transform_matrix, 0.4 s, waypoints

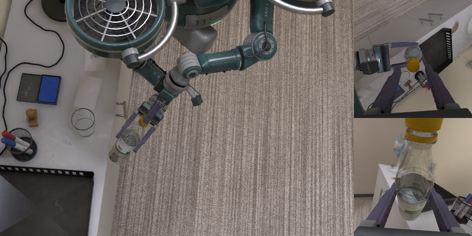R 300 -281 178, 60 -80 1, -79 -58 21, 59. L 274 -201 300, 16 -52 -84, 67 -57 48, 50. Camera 826 -400 1844, -31 16 -94, 31 95 6
right matrix: 0.162 -0.785 0.598 0.300 0.137 -0.582 -0.802 -0.281 0.977 0.211 0.013 0.178; gripper: 0.059
left matrix: 0.725 0.670 0.159 0.274 0.639 -0.570 -0.517 -0.201 -0.256 0.477 -0.841 0.300; gripper: 0.050

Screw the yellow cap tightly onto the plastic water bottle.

right matrix: 0.160 -0.785 0.598 0.301 0.139 -0.582 -0.801 -0.281 0.977 0.212 0.016 0.178; gripper: 0.056
left matrix: 0.726 0.667 0.166 0.278 0.641 -0.570 -0.513 -0.214 -0.247 0.480 -0.842 0.279
